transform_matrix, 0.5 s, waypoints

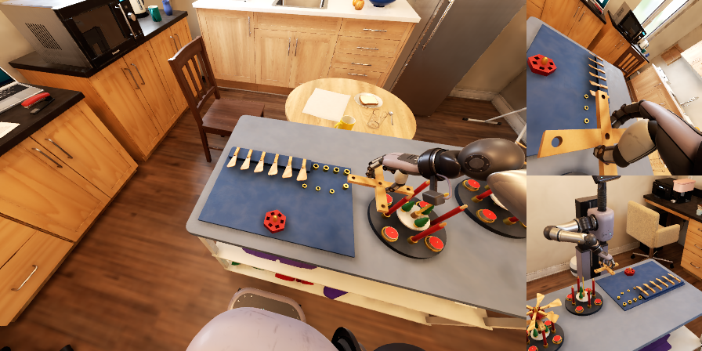R 462 -219 199, 1 0 -100, 71 70 0, 37, tips 13 13 104, 20 64 105, 6 63 105, -9 35 47. Base. Camera 122 14 606, 58 14 -81, 23 -97 0
matrix: -0.700 0.714 0.005 0.462 0.714 0.700 0.001 -0.219 -0.003 0.004 -1.000 0.199; gripper: 0.037; thumb: 0.013 0.013 0.104; index: 0.020 0.064 0.105; middle: 0.006 0.063 0.105; ring: -0.009 0.035 0.047
base: 0.000 0.000 0.000

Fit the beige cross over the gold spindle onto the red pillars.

matrix: -0.700 0.714 0.004 0.473 0.714 0.700 -0.004 -0.359 -0.006 0.000 -1.000 0.217; gripper: 0.022; thumb: 0.014 0.028 0.101; index: 0.020 0.057 0.104; middle: 0.005 0.055 0.103
